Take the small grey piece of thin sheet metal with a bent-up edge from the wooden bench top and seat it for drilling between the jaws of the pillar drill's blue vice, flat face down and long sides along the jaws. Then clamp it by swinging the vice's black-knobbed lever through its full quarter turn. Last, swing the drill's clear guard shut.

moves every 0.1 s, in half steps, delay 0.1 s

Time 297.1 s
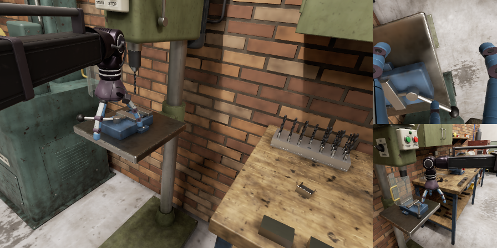C527 R448584402500600500403500476142t500418647i571541647m429541647e446523377

hold
R504500500500502500500t500506500i495497500m505497500
R511500499499504498500t500512500i490494500m510494500
R525500496498508496500t500511500i490494500m510494500
R541500492497514495500t500509499i491495499m509495499
R561500488498520492500t500506500i491495500m509495500
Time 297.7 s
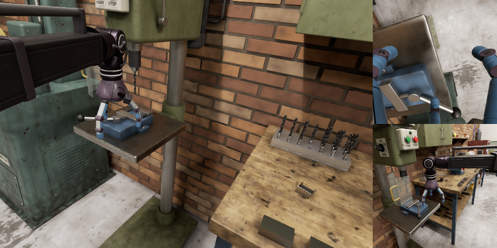C527 R451584402501600499402501479122t500431647i559534647m441534647e447523377

R580498485498526488500t500505500i490495500m510495500
R601498481496534484500t500506500i490494500m510494500
R617496477495540482500t500507500i490494500m510494500
R634496474496546480500t500508500i490494500m510494500
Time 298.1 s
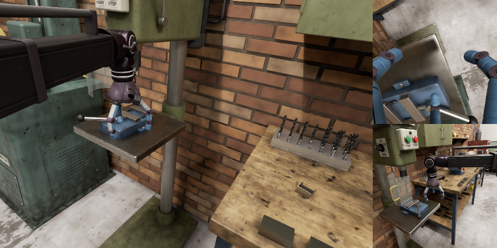C527 R464584399508600497400508494099t500439647i548528647m452528647e455523376

R643494471495548478500t500508500i490494500m510494500
R648492471497550477500t500508500i490494500m510494500
R650490470496550475500t500508500i490494500m510494500
R650490470498550474500t500508500i489494500m511494500
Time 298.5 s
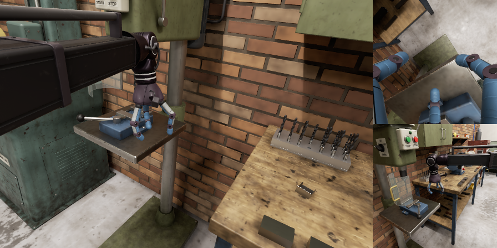C527 R486583395517598492403519518074t500448647i536521647m464521647e469523376

R650488470498550474500t500510500i489494500m511494500
R651486469498550474500t500512500i489494500m511494500
R651486472498550474500t500512500i489494500m511494500
R652484471499548473500t500512500i495497500m505497500
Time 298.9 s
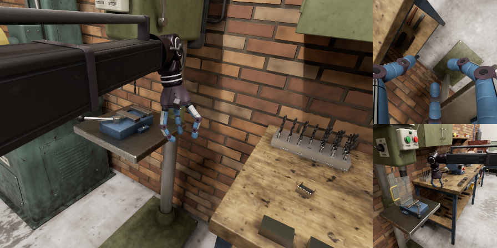C527 R508581391527595485414531541046t500462647i524514647m476514647e484523376

R651482472499548473500t500513500i495497500m505497500
R650480470498548471500t500513500
R651478469498548471500t500503499i494496498m506496498
R651478472500548470500t500510495i484490492m516490492
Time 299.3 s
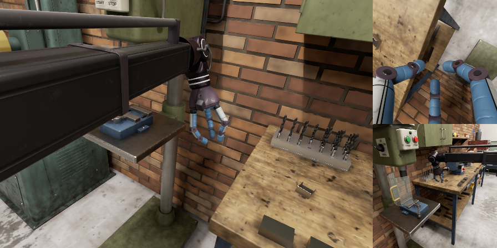C527 R531579386535591477432541560029t500476647i519511647m481511647e500523377

R652476471500546470500t500502499i499499499m501499499
R652476471502546470500t500509498i493496497m507496497
R652474471502546470500t500512496i490494494m510494494
R651474472501544468500t500499502i506504503m494504503
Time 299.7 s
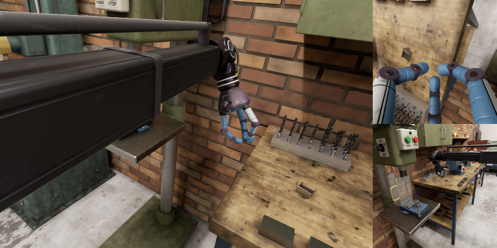C527 R553575382542585468455550574008t500484643i509505642m491505642e517523379

R646472472501544468500
R640472473500540470500
R627474475501536472500i505503502
R611478479501530477500
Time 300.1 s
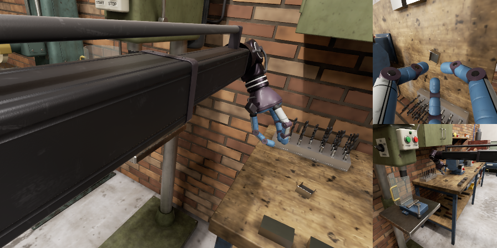C527 R575571378546579459480554582025t500479647i518510647m482510647e534523381

R591480483500526479500
R569484486501520484500
R550488492501514488500
R533492494500508491500
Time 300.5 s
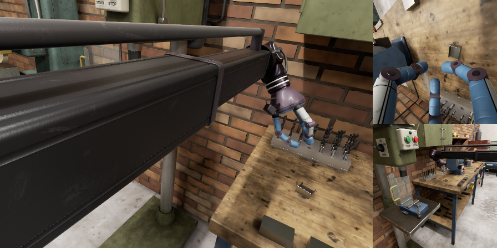C527 R587569376548574454495555583026t500479647i518510647m482511647e544523383

R519496497500504496500
R508498498
hold
hold
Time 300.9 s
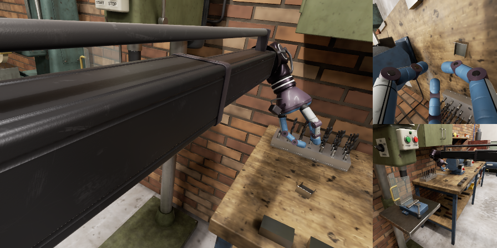C527 R589568375549574453497555584026t500479647i518510647m482511647e546523383

hold
R500504500
R500516500e500516500
R500534500e500534500
R500554500e502550499
R500572500e504560495
R500578500e504564495
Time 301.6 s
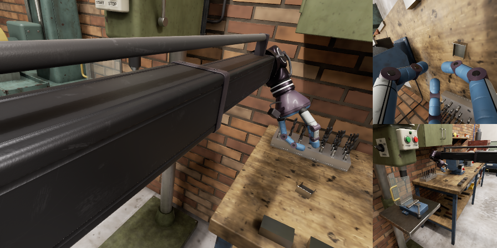C527 R589573375549574453497555584026t500479647i518510647m482511647e546529383

R500576500e503566496
R498576501e502566499
R498574501e500566500
R498570501e500566500
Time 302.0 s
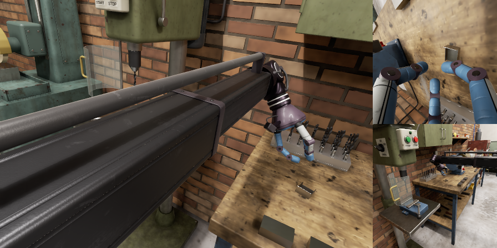C527 R589583375548575454497554584026t500479647i518510647m482511647e546539382

R500560500e496566505
R500544500e496550505
hold
hold
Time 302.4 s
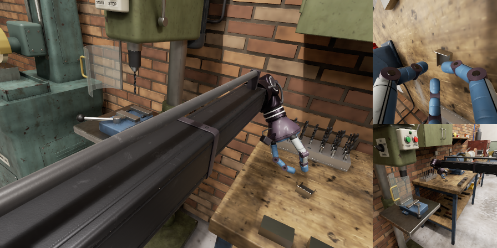C527 R589591375549574453497555584026t500479647i518510647m482511647e546546383

hold
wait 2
R500506500
R500512500
R500514500
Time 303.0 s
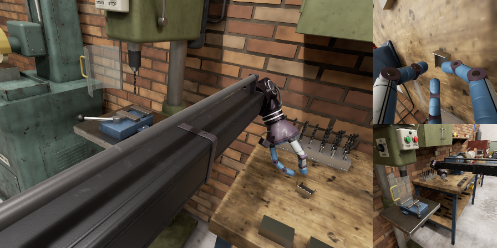C527 R589593375549573453497555583026t500479647i518510647m482511647e546548383

hold
hold
hold
hold
R503504496502500504500
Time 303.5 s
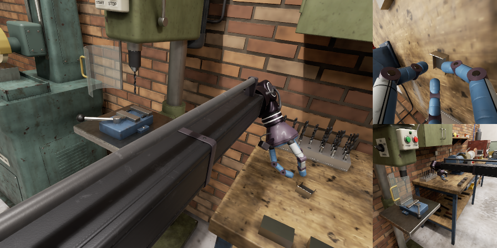C527 R589594375549573453497555583026t500479647i518510647m482511647e546549383

R504510491504500507500
R511520483508500514500
R515528474510500519500
R520534469513500525500
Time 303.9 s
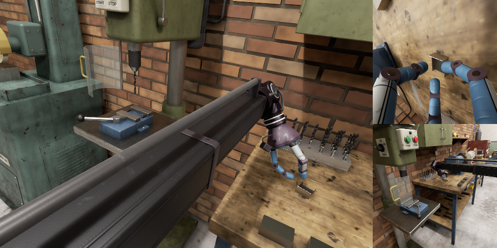C527 R590597373545577455495553585026t500479647i518510647m482511647e549549380

R521536466517500527500t500501500i499499500m501499500
R520536469519500526500
R515532476519500524500
R511526483519500519500
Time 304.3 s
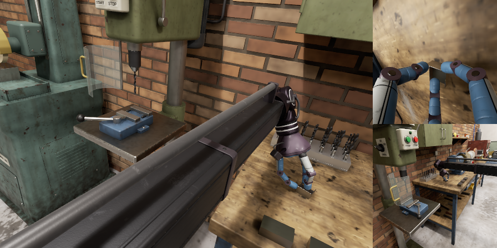C527 R593602369534586462488544589024t500480647i517510647m483510647e557549372

R510522488517500516500
R508516494513500511500
R506510494509500509500
hold
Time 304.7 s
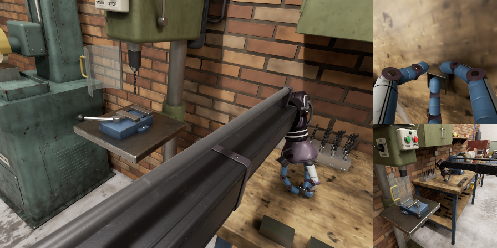C527 R594605368528591469485536592024t500480647i517510647m483510647e561549367

hold
R500502500
Rt500503500i498499500m503499500
Rt500505500i496498500m504498500
Rt500505500i496498500m505498500
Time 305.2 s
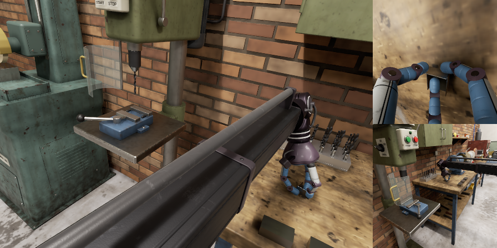C527 R594605368527591470485535592023t500480647i516509646m483510647e562549367

Rt500505500i496498500m505497500
Rt500505500i496498500m505497500
Rt500505500i496498500m505497500
Rt500505500i495497500m505497500
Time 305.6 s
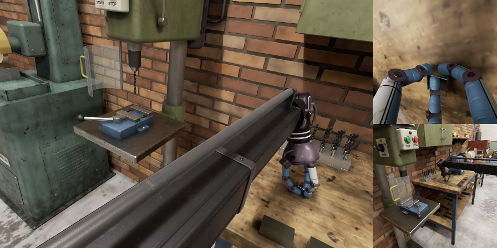C527 R594606368527591470485535592009t500488647i511507647m489506647e562549367

Rt500505500i495497500m505497500
Rt500500499i495497500m501499500
Rt500501499m503498498
Rt500511494i487494492m515491490
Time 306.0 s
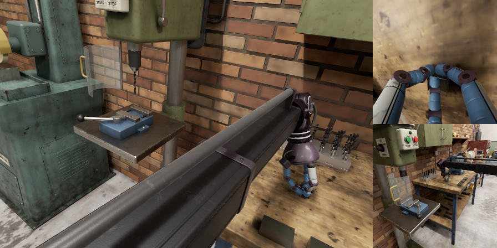C527 R594605368527591470485535592003t500490647i508504648m491505648e562549367

Rt500521489i477488482m527485480
Rt500526483i470484472m533481471
hold
hold
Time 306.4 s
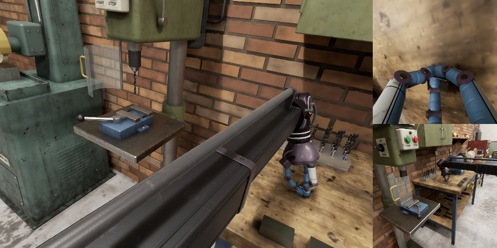C527 R594605368527591470485535592000t500494645i505503646m493504647e562549367

R500496500
R500482500e500482500
R500464500e498464501
R498444501e497450504
R498432501e497440504
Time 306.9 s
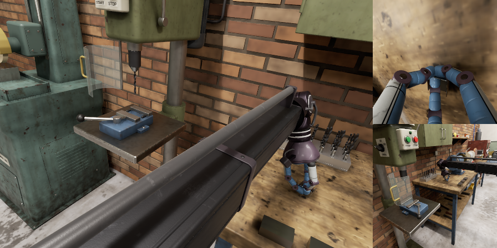C527 R594603368527591470485535592000t500494645i505503646m493504647e562546367

R500428500e497436504
R500436500e502436499
R500452500e503452496
hold
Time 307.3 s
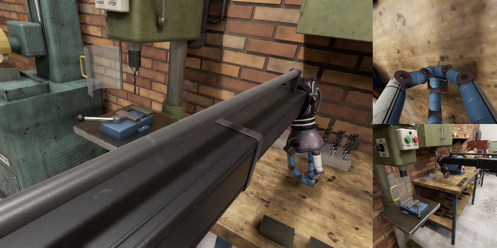C527 R594593368527591469485536592000t500494645i505503646m493504647e562536367

hold
R500498500
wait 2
R494500501500498500500
R487498505499494498500
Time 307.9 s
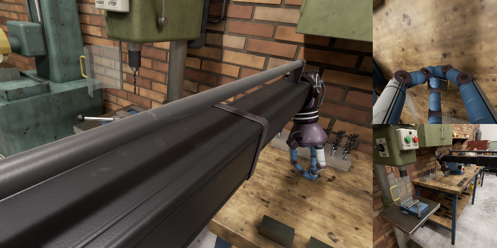C527 R594591368527591470485535592000t500494645i505503646m493504647e562535367

R472496511495486496500
R457492518494480494500
R439488526491470491500
R424486531490464490500
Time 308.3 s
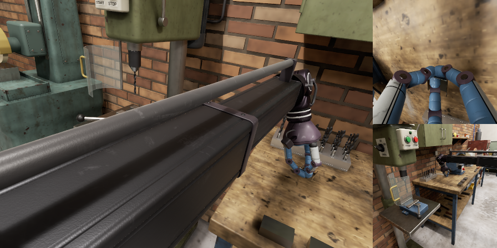C527 R589590370532590470478538590000t500494645i505503646m493504647e555535368

R410482539488458486500
R402480541489454483500
R398480543491450482500
R395478542491450482500
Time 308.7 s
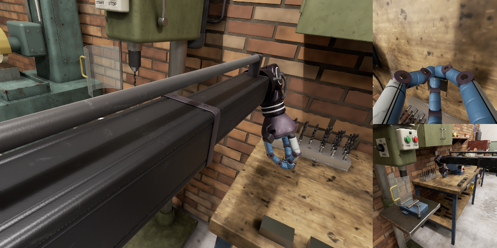C527 R576587376544586474462545581000t500494645i505503646m493504647e535535370

R395478542492450481500
R395476545492450481500
R395476545494448480500
R394478543495448482500
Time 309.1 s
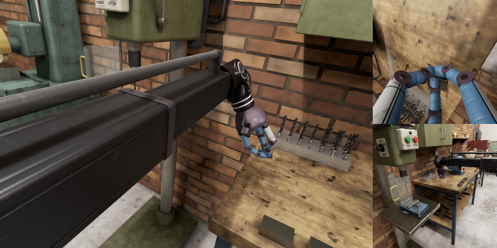C527 R561584382558580484447552567000t500494645i505503646m493504647e514535370

R394482543499448485500
R394486543499448489500
R394490543500448491500
R392494544500446496500
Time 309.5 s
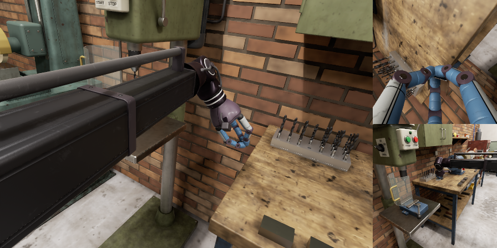C527 R547581388565576497436556553000t500494645i505503646m493504647e500535367

R390496545501446497500
R390498545502446499500
R390500545502444499500
R390500545502444499500
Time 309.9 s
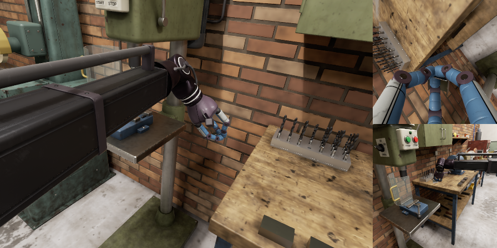C527 R529581396564575518424557532000t500494645i505503646m493504647e482535361

R390500545500444500500
R390500545500446500500
R391500546500446500500
R391500546502446499500
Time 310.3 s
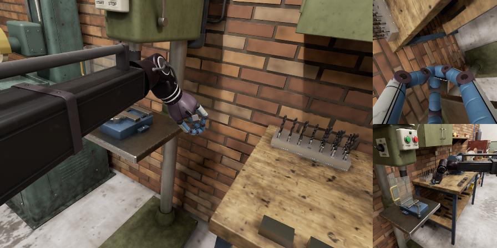C527 R513581403557575534419557509000t500494645i505503646m493504647e471535358

R393500546502444499500
R393500546501446502500
R396500548501448502500
R398500552499452503500
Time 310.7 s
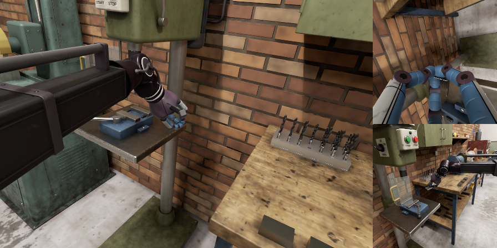C527 R497581410545575549419557487000t500494645i505503646m493504647e463535356

R403504556499460503500
R409506559496466502500
R417508565496476502500
R420508572495484503500
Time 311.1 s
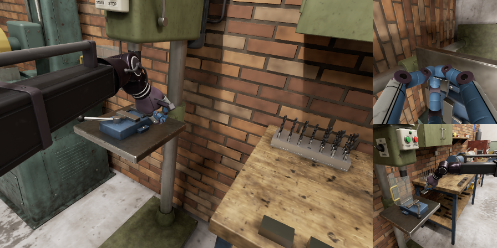C527 R482581419534576555423556471000t500494645i505503646m493504647e457535360

R427510575494492506500
R429510579494496506500
R434512576492498506500
R437510574494500506500
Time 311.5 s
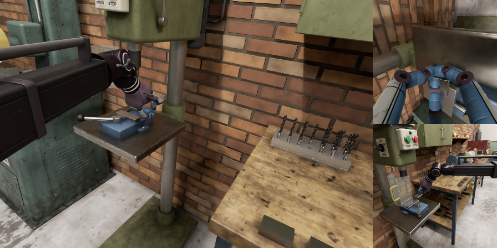C527 R472583430531578554423554466000t500494645i505503646m493504647e450535372

R444510566493500504500
R455508556495500503500
R465506541495500503500
R477504528
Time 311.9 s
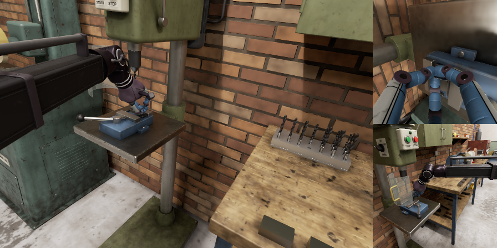C527 R464584439529581552422551465000t500494645i505503646m493504647e444535382

R486502516
hold
hold
hold
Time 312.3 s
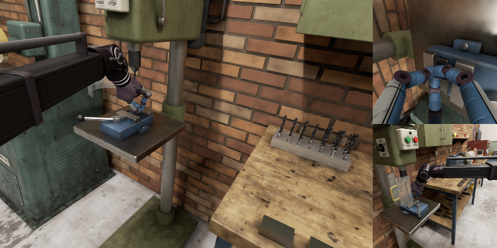C527 R462585441529581551421550464000t500494645i505503646m493504647e442535385

hold
R498502505498500501500
R496506509495502503500
R497508511493502504500
R498510508491502505500
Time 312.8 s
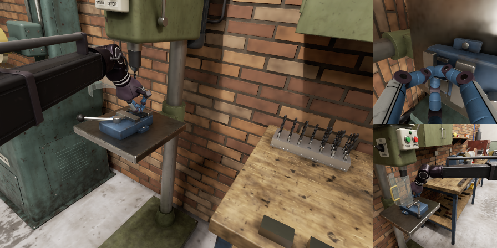C527 R462585442528582550421549464000t500494645i505503646m493504647e442535386

R499510503492500506500
R500508500494500506500
R499506498495500503500
R498506496495500503500
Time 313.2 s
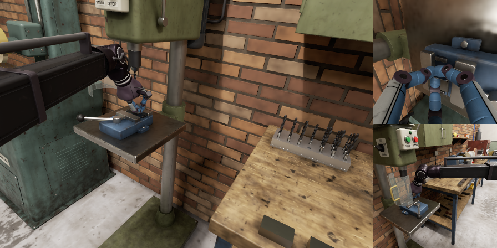C527 R462587442526584547419546462000t500494645i505503646m493504647e443535388

R496506497495500503500
R496506497495500503500
R500508500491500505500
R501512502489500506500
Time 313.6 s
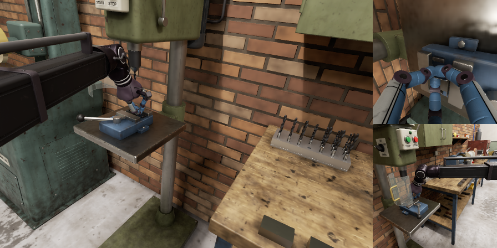C527 R461588442525586544419544461000t500494645i505503646m493504647e443535389

R505514504487500509500
R503516505485500510500
R502512504
hold
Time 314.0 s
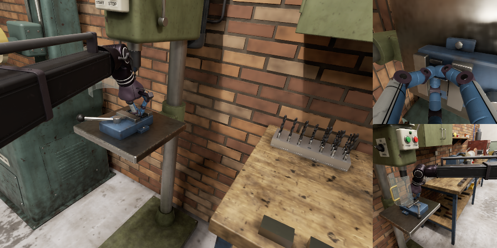C527 R462590442521590538417537458000t500494645i505502646m493504647e446535394

hold
hold
hold
R501502502t500513493i484492489m518490488
